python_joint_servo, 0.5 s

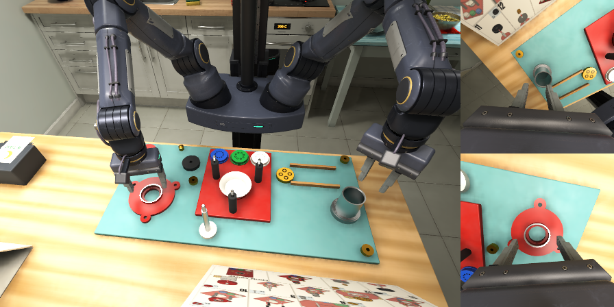R joints 5 38 8 85 -29 60 1, 531 -234 927, 0 0 -100, 26 -97 0, 80. L joints 11 32 11 69 -27 80 -35, 547 316 1043, 0 0 -100, -61 -79 0, 36. Torso joints 513. Base. Camera 912 59 1495, -67 -10 -73, -12 99 -3
right.servo_j([0.094, 0.671, 0.140, 1.490, -0.507, 1.051, 0.022])
right.gripper.move(0.080)
left.servo_j([0.196, 0.563, 0.200, 1.196, -0.468, 1.399, -0.606])
left.gripper.move(0.036)
torso.move(0.513)
base.move(0.000, 0.000, 0.000)

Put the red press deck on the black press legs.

right.servo_j([0.098, 0.690, 0.132, 1.498, -0.518, 1.021, 0.025])
